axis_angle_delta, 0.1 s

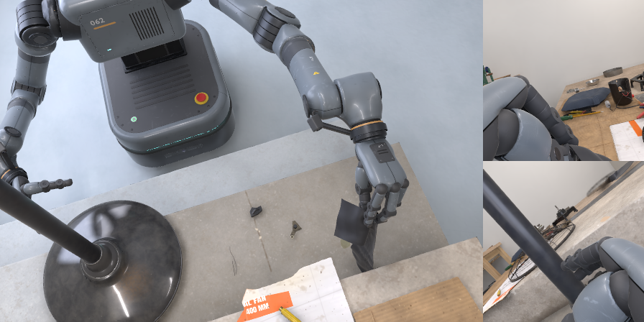R 542 -269 221, 35 92 -18, 94 -34 9, 96, tips 17 -13 122, 29 106 124, 6 107 125, -18 107 121. L 859 364 429, 57 -28 -77, -82 -24 -52, 0, tips 17 -38 124, 24 -50 125, 6 -47 123, -14 -43 56. Camera 1102 163 1302, -44 1 -90, 27 95 -12

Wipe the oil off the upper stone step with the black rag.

right position: 0.0 0.0 0.0
left position: 0.0 0.0 0.0; thumb: 0.1 -1.7 -0.6; index: -0.1 0.9 -0.4; middle: 0.0 0.4 -0.3; ring: 0.0 0.0 0.0
